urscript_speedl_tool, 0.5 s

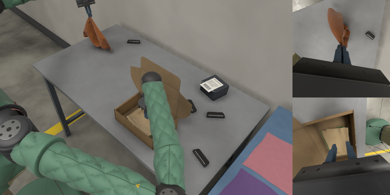R 20 894 764, -3 100 3, -69 0 -72, 29. L -364 784 1516, 14 99 1, 95 -13 28, 3. Base. Camera 1052, 0 72 70, 100 -1 0

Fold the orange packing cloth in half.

speedl(in_tool([0.000, 0.000, 0.000, 0.00, 0.00, 0.00]), a=5) # right
rq_move(187) # right
speedl(in_tool([-0.102, -0.003, -0.106, -0.10, -0.09, -0.21]), a=5) # left
rq_move(242) # left
set_base([0.000, 0.000, 0.000])
